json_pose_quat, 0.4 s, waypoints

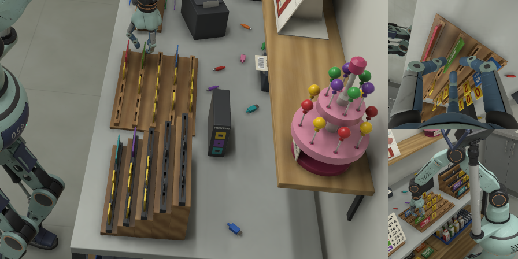R 299 410 913, 1 0 -100, 96 29 1, 30, tips 0 -23 146, 19 11 147, -20 12 147. Base. Camera 804 -989 2132, -14 67 -73, 94 32 11
{"arm": {"position": [0.299, 0.410, 0.913], "rotation": [0.003, 0.594, 0.804, 0.004], "gripper": 0.030, "thumb": [0.000, -0.023, 0.146], "index": [0.019, 0.011, 0.147], "middle": [-0.020, 0.012, 0.147]}, "base": [0.000, 0.000, 0.000]}

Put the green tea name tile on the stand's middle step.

{"arm": {"position": [0.299, 0.412, 0.909], "rotation": [0.001, 0.594, 0.804, 0.006], "thumb": [0.000, -0.024, 0.147], "middle": [-0.019, 0.012, 0.146]}}
